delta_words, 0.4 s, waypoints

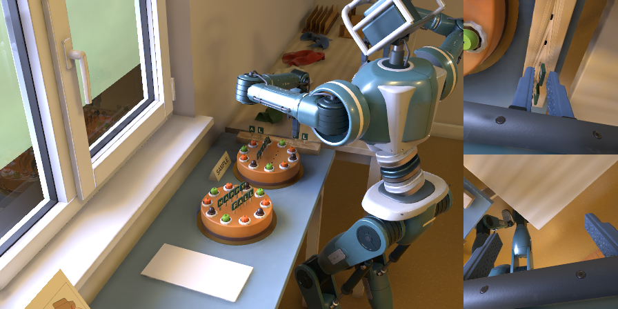R 520 766 1946, 0 100 0, 78 0 62, 110. L 228 993 1828, 0 100 0, 34 0 94, 18. Base. Camera 1070, -1 51 86, 100 1 0

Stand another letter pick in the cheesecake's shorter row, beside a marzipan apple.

R right 0 L down 11 tipaway 0 close 18 B500500500
